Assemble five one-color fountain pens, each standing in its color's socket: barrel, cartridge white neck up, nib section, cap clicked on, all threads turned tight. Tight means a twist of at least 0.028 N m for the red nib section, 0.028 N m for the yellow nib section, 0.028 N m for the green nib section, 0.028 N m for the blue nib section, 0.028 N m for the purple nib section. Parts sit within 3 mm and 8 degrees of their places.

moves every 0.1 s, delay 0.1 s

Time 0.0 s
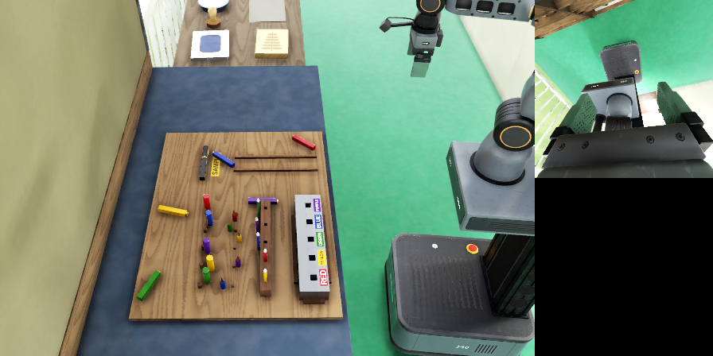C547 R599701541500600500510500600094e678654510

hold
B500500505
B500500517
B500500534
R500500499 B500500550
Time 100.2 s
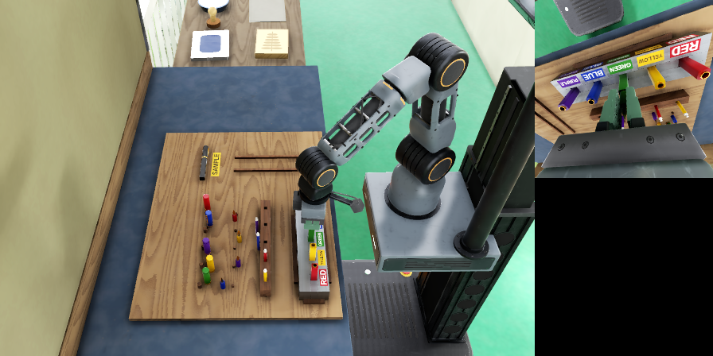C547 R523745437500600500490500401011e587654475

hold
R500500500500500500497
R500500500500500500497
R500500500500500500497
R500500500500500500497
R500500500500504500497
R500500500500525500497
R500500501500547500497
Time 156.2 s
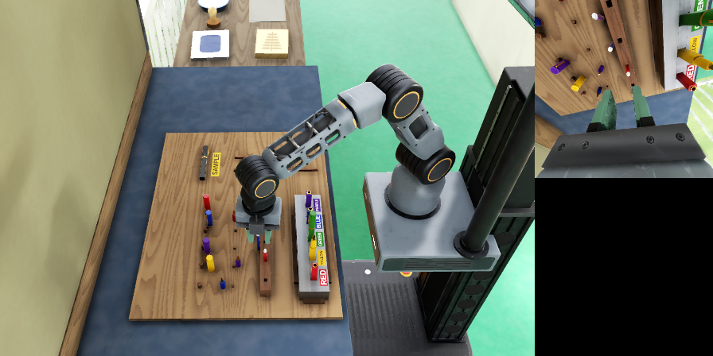C547 R486738423501600500600499499027e556670460

R449521499500477501500
R455523499500480501500
R462525499500484501500
R475524499500490501500
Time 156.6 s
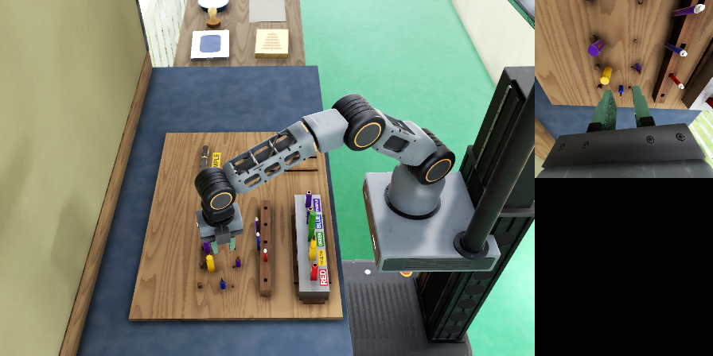C547 R465748423501600500595499531027e540687456

R488519499
R496510499
R500504500500500500500
R500500500
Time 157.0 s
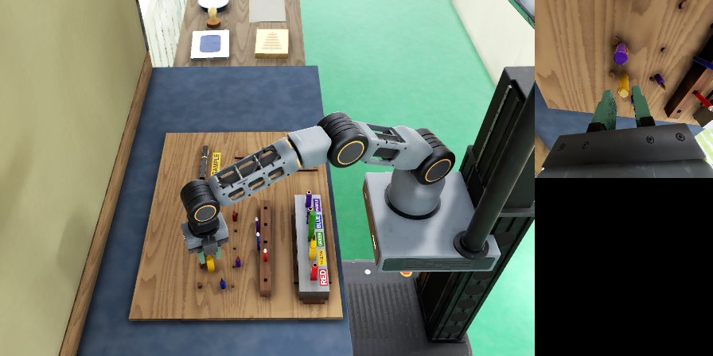C547 R460755422500600500593500536027e538691455

hold
R500500500
hold
hold
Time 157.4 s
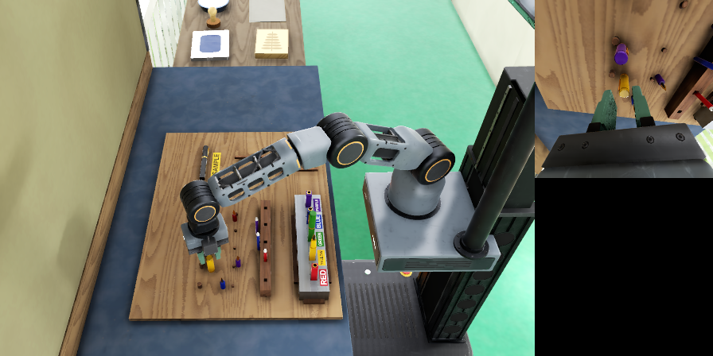C547 R460755422500600500593500536027e537692455

R500506500
R500512500500499500500
R501516500
R501516500
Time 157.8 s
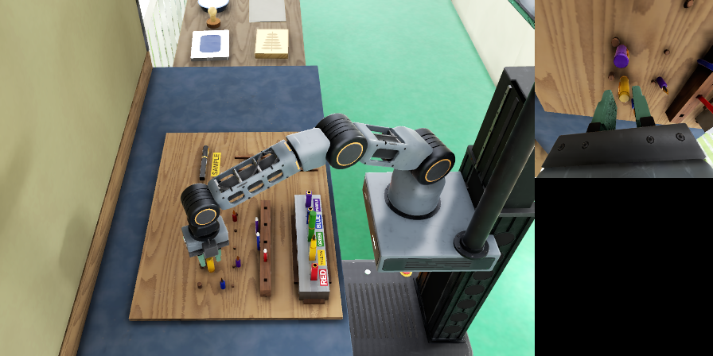C547 R460759422500600500593500537027e537692455

R500513500
R499509500
R500504500
R500501500
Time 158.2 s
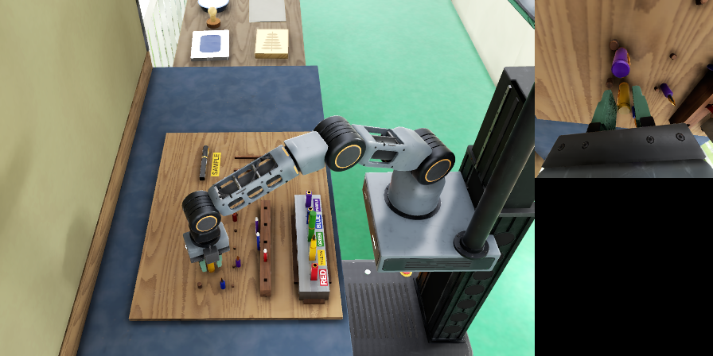C547 R460763422500600500593500537027e536694455

R500500500
R500500500500500500473
hold
hold
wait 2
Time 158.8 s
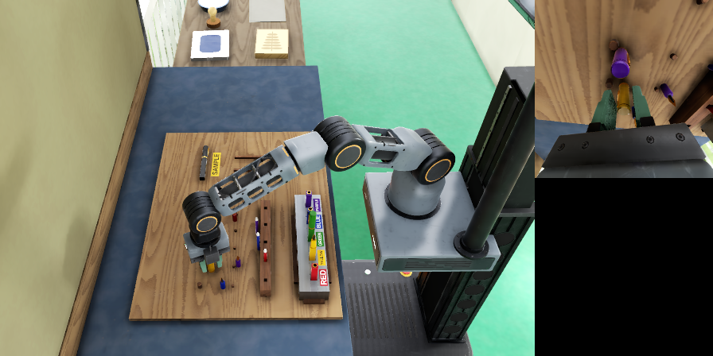C547 R460763422500600500593500537018e536694455

hold
hold
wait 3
R503488500500499500500
R509475500500497500500
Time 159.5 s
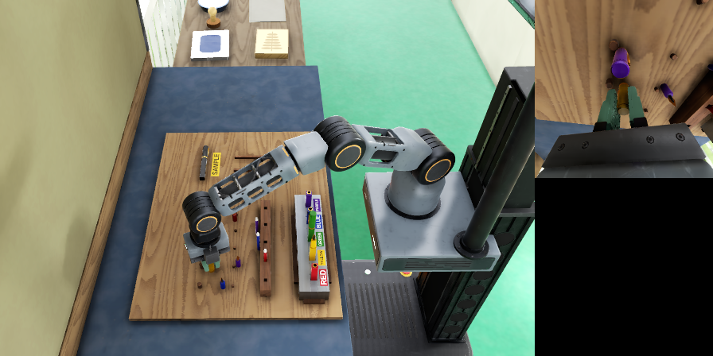C547 R461763422500600500593499537016e537693455

R521465501500490500500
R532463502500484500500
R540464502500481500500
R544467501500479500500
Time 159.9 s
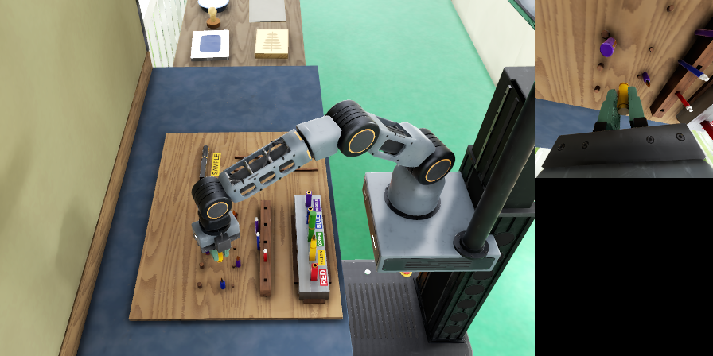C547 R471748423499600500585501553016e549677458

R546470501500478499500
R548473502500478499500
R549475502500478499500
R550476502500479499500
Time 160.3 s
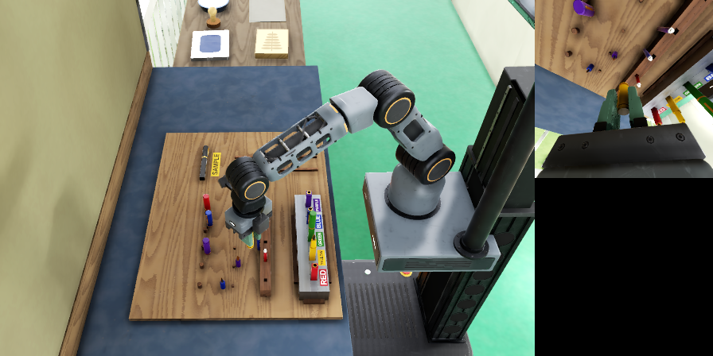C547 R491735423499600500563501577016e566663464

R550479502500479499500
R550481501501479500500
R547485501501483500500
R541490502500489499500
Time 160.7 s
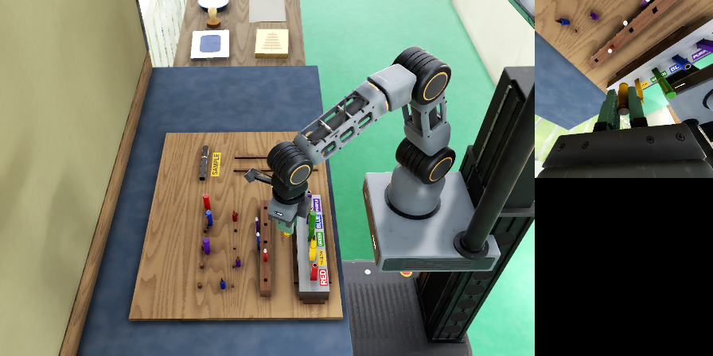C547 R512726423499600500537501593016e583656471

R528498502500494499500
R515504500
R505504499
hold
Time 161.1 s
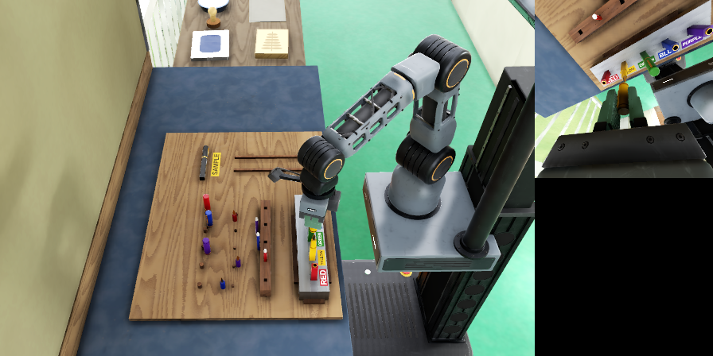C547 R523726424500600500530500596016e588654474

R500500500
hold
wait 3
R500504500499500498500
R499509500499500496500
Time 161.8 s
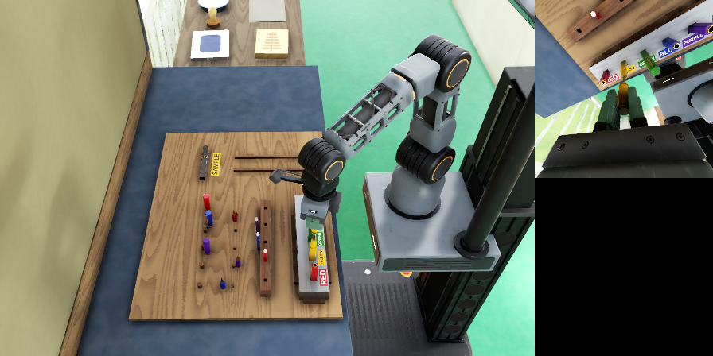C547 R523726423500600500530500595016e588654474

R497514501498500493500
R497515501497500491500
R498514501497500492500
R499513501499500495500
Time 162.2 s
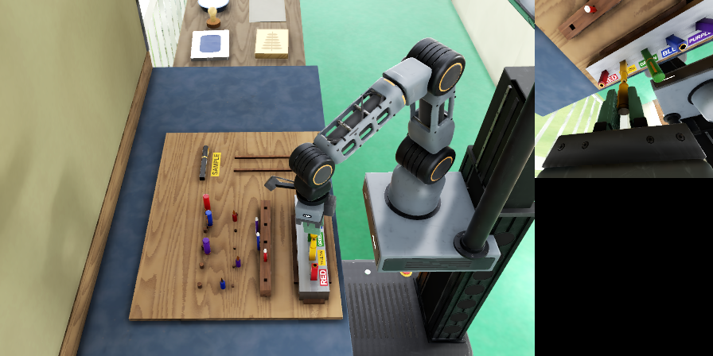C547 R522732424511599496530500595016e583656471

R499512501500500498500
R500511500500500501500
R503509499502500508500
R505508498504500514500
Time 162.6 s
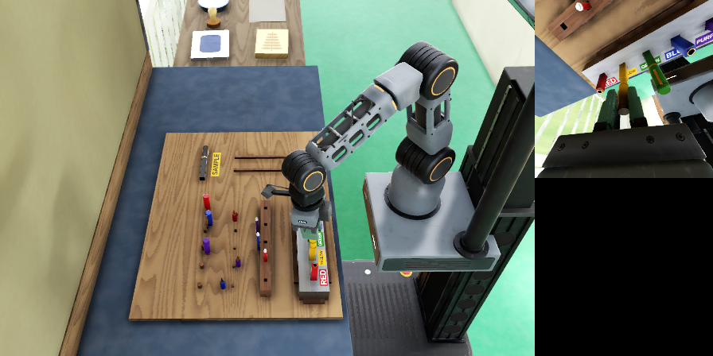C547 R522737424512599496530500595016e582656471

R504509499503500511500
R501512500
R499513500
R500514500
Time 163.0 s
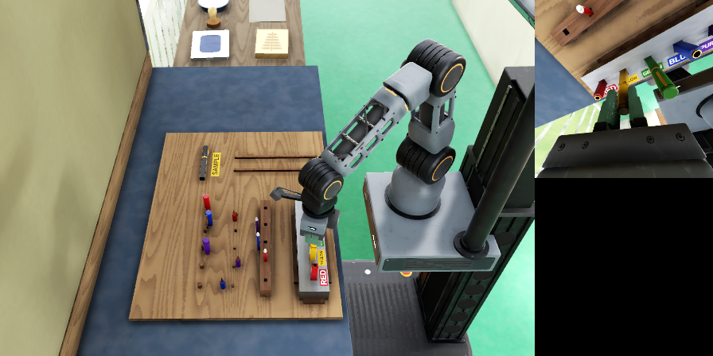C547 R523740423500600500530500595016e585655471

R500515500
R499514500
R499509500
R500504500
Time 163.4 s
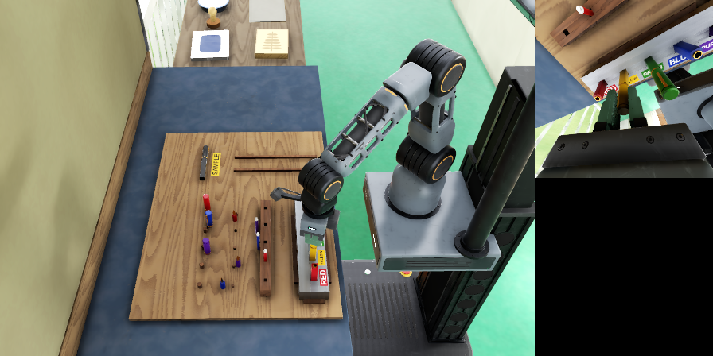C547 R523740423500600500530501595016e584655471

R500499500
R500495500
R500494500
hold
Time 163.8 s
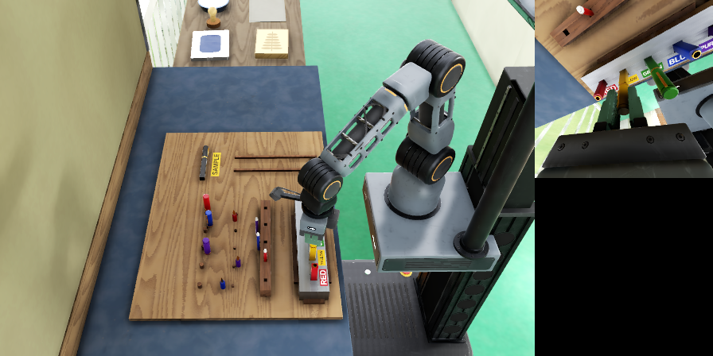C547 R523739423500600500530500595016e585655471

hold
hold
hold
R500503500
R500506500500500500511
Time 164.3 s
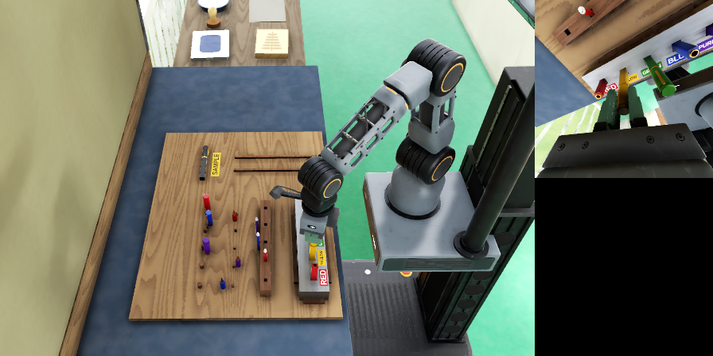C547 R523739423500600500530500595016e585655471

hold
hold
hold
hold
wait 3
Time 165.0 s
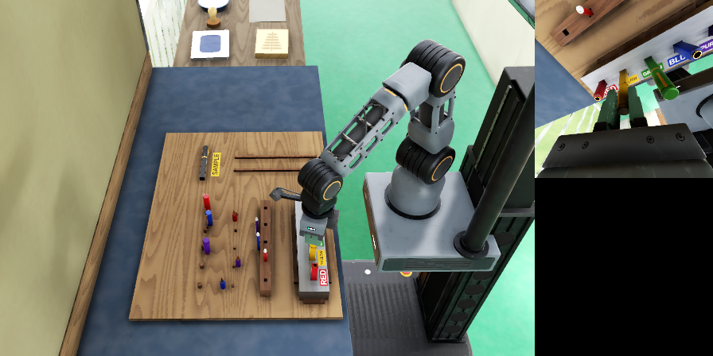C547 R523740423500600500530500595016e585655471

hold
hold
hold
hold
R500488500
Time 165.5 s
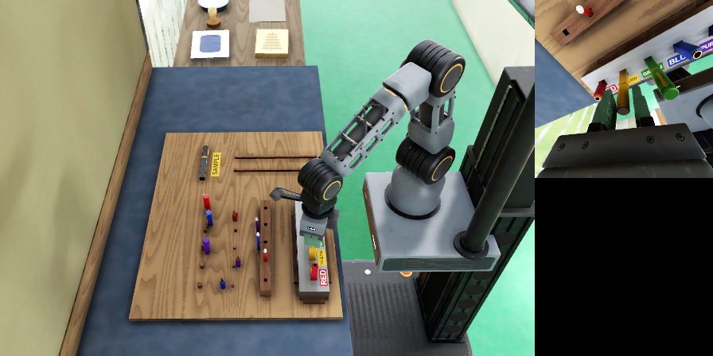C547 R523740423500600500530500595027e585655471

R498475500500499500500
R491473500500493500500
R481480500500486500500
R469493500501477499500
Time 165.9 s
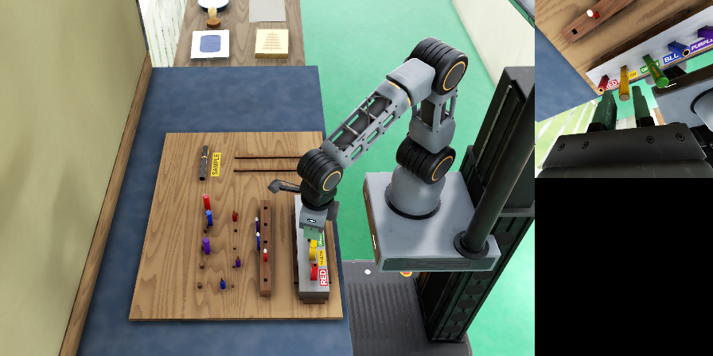C547 R520731423500600500523500597027e585655472

R462506501501469500500
R460517500500466500500
R462523500500466500500
R466528500500467501500
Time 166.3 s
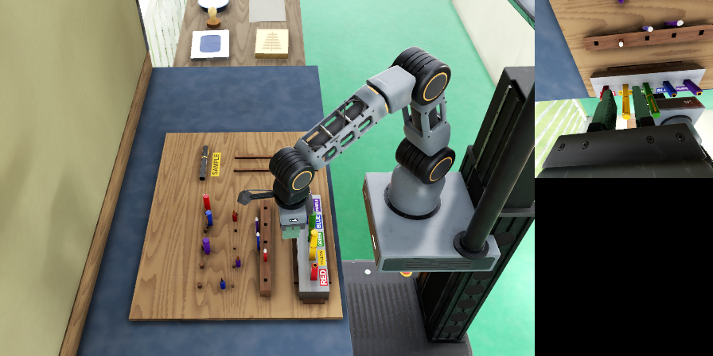C547 R504735424501600500477500597027e572660466

R472529500500471501500
R483526500500481501500
R493520500500492500500
R498511500500498500500
